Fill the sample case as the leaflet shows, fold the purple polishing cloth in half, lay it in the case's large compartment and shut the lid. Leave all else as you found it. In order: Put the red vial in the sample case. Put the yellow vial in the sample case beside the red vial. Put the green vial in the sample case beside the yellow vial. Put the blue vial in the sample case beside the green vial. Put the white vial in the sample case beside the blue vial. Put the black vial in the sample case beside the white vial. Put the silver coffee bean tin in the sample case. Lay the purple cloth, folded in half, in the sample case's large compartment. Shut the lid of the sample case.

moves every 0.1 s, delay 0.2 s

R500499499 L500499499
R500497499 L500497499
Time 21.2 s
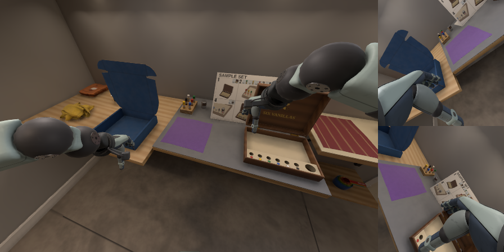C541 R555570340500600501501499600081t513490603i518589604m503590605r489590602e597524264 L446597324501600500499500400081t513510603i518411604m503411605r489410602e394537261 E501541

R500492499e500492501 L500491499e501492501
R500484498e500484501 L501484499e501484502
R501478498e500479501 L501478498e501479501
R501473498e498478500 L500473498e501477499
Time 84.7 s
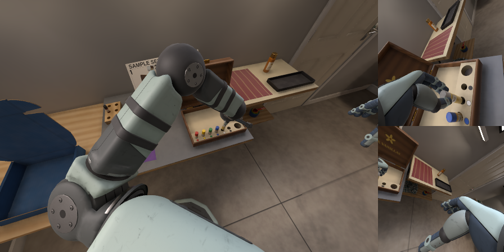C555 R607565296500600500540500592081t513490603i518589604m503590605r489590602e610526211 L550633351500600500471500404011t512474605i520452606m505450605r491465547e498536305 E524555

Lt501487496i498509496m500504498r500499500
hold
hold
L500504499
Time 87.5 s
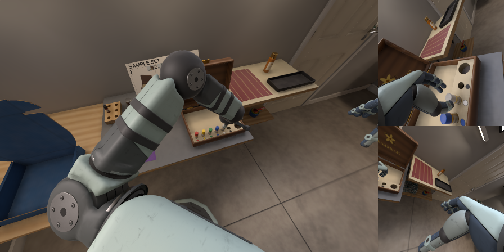C555 R607565296500600500540500592081t513490603i518589604m503590605r489590602e610526211 L550636351500600500471500404028t512481604i520440605m505440605r491466554e498539307 E524555

L450490509500493500500
L446499510500492500500
L446500510500493500500
L446500510500493500500
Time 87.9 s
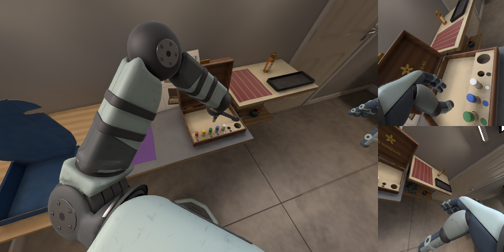C555 R607565296500600500540500592081t513490603i518589604m503590605r489590602e611526211 L532628355500600500480500402028t512481604i520440605m505440606r491466555e487529308 E524555

L446499510500492500500
L446499510500492500500
L446499510500493500500e463497507
L446500509500493500500e462499506
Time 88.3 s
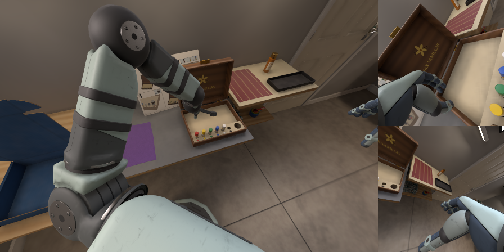C555 R607565296500600500540500592081t513490603i518589604m503590605r489590602e611526211 L509628360500600500491500400028t512481604i520440605m505440606r491466555e473525311 E524555

L446500510500492500500
L446500510500492500500
L446499510500493501500
L447499509500493501500
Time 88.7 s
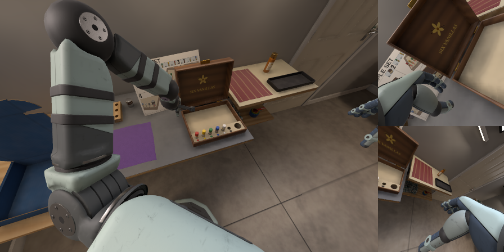C555 R607565296500600500540500592081t513490603i518589604m503590605r489590602e611526211 L482628365500600500504500400028t512481604i520440605m505440606r491466555e452524313 E524555

L447499510500492500500
L447499510500492500500
L446500510500493500500
L447500510500493500500
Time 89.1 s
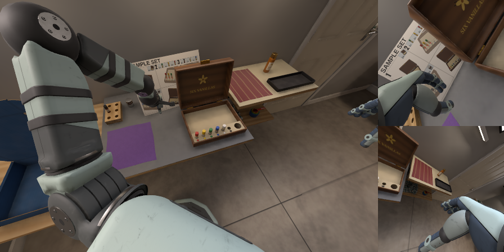C555 R607565296500600500540500592081t513490603i518589604m503590605r489590602e611526211 L462628369500600500514500401028t512481604i520440605m505440606r491466555e441524311 E524555

L447499510500492500500e470509492
L447499510500492500500
L447500510500493501500
L447499510501493501500
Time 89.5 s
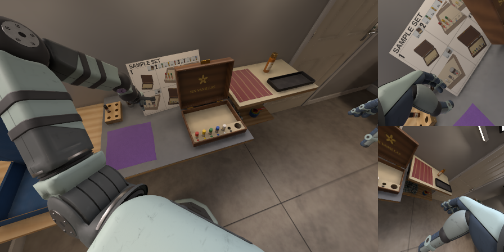C555 R607565296500600500540500592081t513490603i518589604m503590605r489590602e611526211 L439628374501600500525500403028t512481604i520440605m505440606r491466555e427526308 E524555

L447499510501492500500
L447499510500492500500
L447499510500492500500
L448499510500493500500
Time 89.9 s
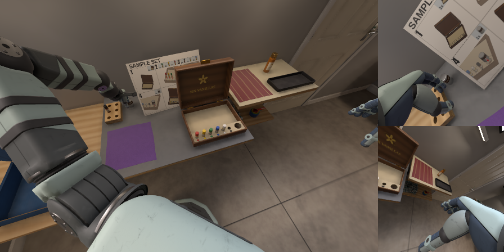C555 R607565296500600500540500592081t513490603i518589604m503590605r489590602e611526211 L415628378500600500535500407028t512481604i520440605m505440606r491466555e417530305 E524555

L447500509500493501500
L448501509500493501500
L451503509501493500500
L465509506501495500500
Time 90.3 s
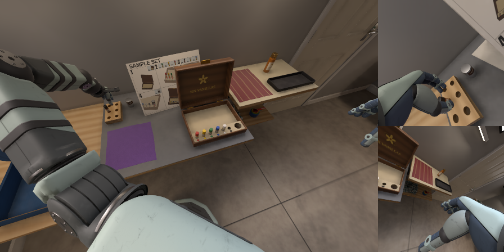C555 R607565296500600500540500592081t513490603i518589604m503590605r489590602e611526211 L389628383500600499547499412028t512481604i520440605m505440606r491466555e411538305 E524555

L481516502500497500500
L494512500
L500504499
hold
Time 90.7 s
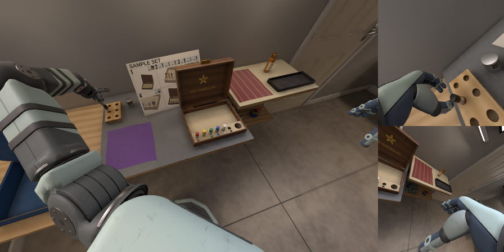C555 R607565296500600500540500592081t513490603i518589604m503590605r489590602e612526211 L379633385501600499551499414028t512481604i520440605m505440606r491466555e409545307 E524555

hold
hold
hold
L501499498
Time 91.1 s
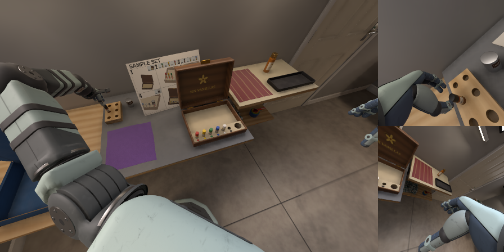C555 R607565296500600500540500592081t513490603i518589604m503590605r489590602e611526211 L379634386500600500551499414028t512481604i520440605m505440606r491466555e409546308 E524555

L502499498
L502498498
hold
hold
hold
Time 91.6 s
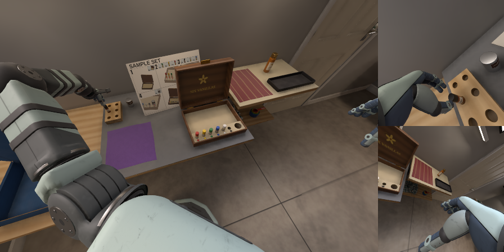C555 R607565296500600500540500592081t513490603i518589604m503590605r489590602e611526211 L379634385500600500551499414028t512481604i520440605m505440606r491466555e409545308 E524555

L501505498
L500510497e497508501
L500511497e496509501
L500510499t500499500i500501500m500502500
L500510498t500496500i500505500m500506500
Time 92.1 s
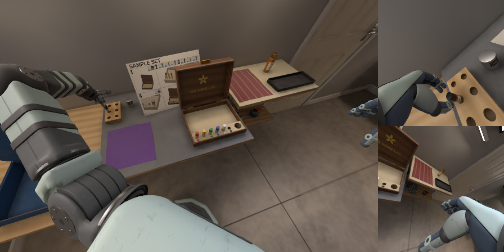C555 R607565296500600500540500592081t513490603i518589604m503590605r489590602e611526211 L379636385500600499551499414028t512481604i520440605m505440606r491466555e408547308 E524555

L501508499
L501504498t500496500i500505500m500506500
L500501498t500497500i500505500m500506500
Lt500497500i500505500m500506500
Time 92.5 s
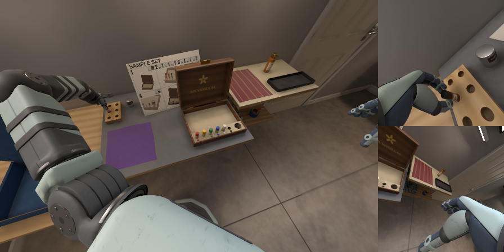C555 R607565296500600500540500592081t513490603i518589604m503590605r489590602e611526211 L379641385500600500551499414020t512478604i520444605m505446606r491466555e408551309 E524555

Lt500497500i500505500m500506499
L501498499t500501500i500505500m500501499
L501494499i500505500
L501489499t500495499i500501499m500503499
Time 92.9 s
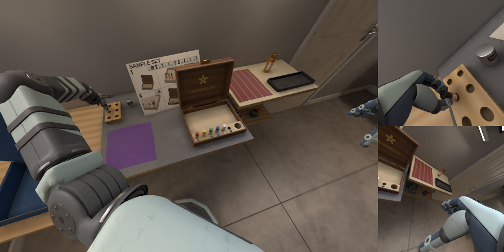C555 R607565296500600500540500592081t513490603i518589604m503590605r489590602e611526211 L379642385500600500551499414014t513476604i520449605m506451606r491466555e408551309 E524555

L501478498t501488497i499503498m499506498r500499498
L502467498r500500497
L509458498t501488497i499505499m499506498
L519457495500502501500t501488497i499506498m500506497r500500498
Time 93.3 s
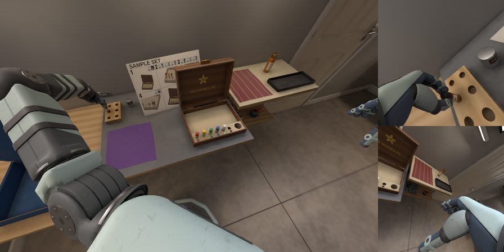C555 R607565296500600500540500592081t513490603i518589604m503590605r489590602e612526211 L379635385500600500551500414012t513476604i520451605m505452605r491466554e408545306 E524555

L534470493500505501500t501488497r500500498
L546486491500507500500m500507497r500500498
L551495490500507500500t501487496i499506498r500500498
L552498490500507500500r500499498e511486497
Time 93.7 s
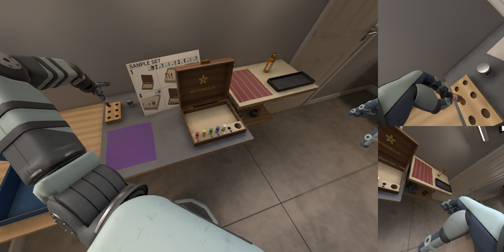C555 R607565296500600500540500592081t513490603i518589604m503590605r489590602e611526211 L390621383500600500547500412011t513475604i520451605m505452605r491466551e412533302 E524555

L552499490500507499500t501486496r500499498e511489499
L552498489500507499500i499507498r500499498e514489501
L552498489500507500500r500499498e516490504
L552499489500507500500i499508497m500508496
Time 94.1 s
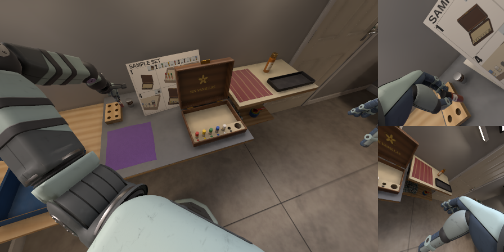C555 R607565296500600500540500591081t513490603i518589604m503590605r489590602e611526211 L410620380500600500538500408011t513475604i520451605m505452605r491465549e416528301 E524555

L552499490500508500500t501486496r500499499
L552500490500508500500t501485495
L552499490500507499500
L552499489500507499500t502484495
